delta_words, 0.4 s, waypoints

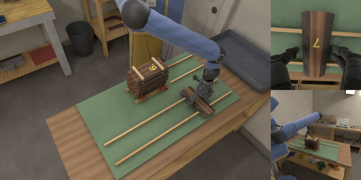R 394 984 666, 1 100 1, 84 -1 54, 107, tips 0 -66 177, 15 64 178, -15 64 178. Base. Camera 1032, 1 80 60, 100 -1 0

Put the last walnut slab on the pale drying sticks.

R left 1 down 9 tipnear 1 tipleft 1 open 1t500501500i500500500m500500500 B500500500
